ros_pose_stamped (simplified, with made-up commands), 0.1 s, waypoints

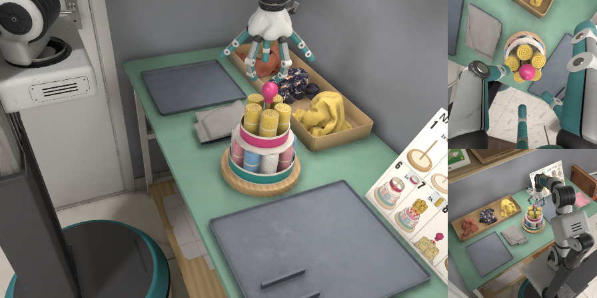R 551 -209 1117, 2 1 -100, -47 -88 -2, 79, tips 0 -47 146, 110 -36 132, 28 38 147, -28 38 146, -107 -35 134. Base. Camera 91 -933 1574, 34 69 -65, 91 -42 3
pose: {position: {x: 0.5511, y: -0.2094, z: 1.1174}, orientation: {x: -0.970, y: 0.242, z: -0.010, w: 0.010}}
gripper: {position: 0.0786}
thumb: {thumb_x: 0.0000, thumb_y: -0.0474, thumb_z: 0.1461}
index: {index_x: 0.1097, index_y: -0.0357, index_z: 0.1319}
middle: {middle_x: 0.0279, middle_y: 0.0379, middle_z: 0.1466}
ring: {ring_x: -0.0278, ring_y: 0.0384, ring_z: 0.1461}
little: {little_x: -0.1074, little_y: -0.0352, little_z: 0.1341}
base: {forward: 0.0000, left: 0.0000, turn_left: 0.000}

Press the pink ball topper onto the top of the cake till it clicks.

pose: {position: {x: 0.4637, y: -0.1725, z: 1.1325}, orientation: {x: -0.970, y: 0.242, z: -0.009, w: 0.010}}
gripper: {position: 0.0797}
thumb: {thumb_x: 0.0000, thumb_y: -0.0478, thumb_z: 0.1461}
index: {index_x: 0.1122, index_y: -0.0363, index_z: 0.1295}
middle: {middle_x: 0.0284, middle_y: 0.0383, middle_z: 0.1465}
ring: {ring_x: -0.0283, ring_y: 0.0386, ring_z: 0.1461}
little: {little_x: -0.1105, little_y: -0.0360, little_z: 0.1309}
base: {forward: 0.0003, left: 0.0003, turn_left: 0.000}
